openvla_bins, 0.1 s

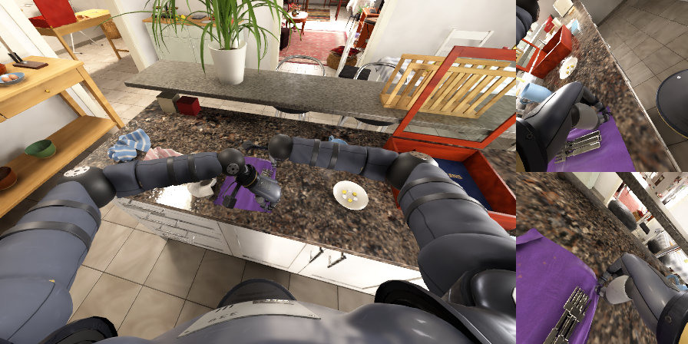R 67 -33 704, 0 62 79, 17 -78 61, 0, tips 15 39 123, 17 54 124, 7 45 63, -11 43 56, -22 42 51. L 33 120 582, 1 62 79, -99 -12 11, 0, tips 14 -38 125, 17 -51 126, 6 -45 63, -10 -43 56, -22 -42 51. Base. Head -6 52. Camera 546, 0 -62 -78

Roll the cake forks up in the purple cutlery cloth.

127 127 127 128 128 128 0 128 128 128 128 128 128 128 128 128 128 128 128 128 128 128 127 127 127 128 128 128 0 128 128 128 128 128 128 128 128 128 128 128 128 128 128 128 128 128 128 128 128
